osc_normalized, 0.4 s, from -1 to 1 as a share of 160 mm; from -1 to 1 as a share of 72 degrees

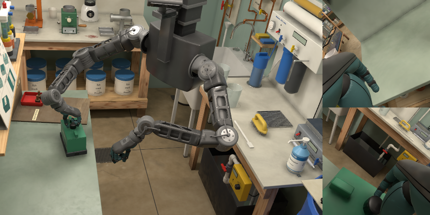R 465 -255 138, -1 0 -100, -90 43 1, 22, tips 15 21 124, 15 72 125, 6 43 74, -10 40 66. L 503 150 190, 1 0 -100, -90 44 -1, 16, tips 15 -25 124, 16 -68 125, 6 -43 74, -10 -40 66. Base. Camera 1422 1078 1342, -66 -52 -54, -68 73 12

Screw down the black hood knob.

[-0.001, 0.000, -0.002, 0.001, 0.000, -0.005, 0.71, 0.001, 0.038, 0.000, 0.000, -0.024, 0.000, 0.000, 0.000, 0.000, 0.000, 0.000, 0.000, 0.000, 0.000, 0.000, 0.000, 0.000, 0.000, 0.67, 0.000, 0.000, 0.000, 0.000, 0.000, 0.000, 0.000, 0.000, 0.000, 0.000, 0.000, 0.000, 0.000, 0.000, 0.000]
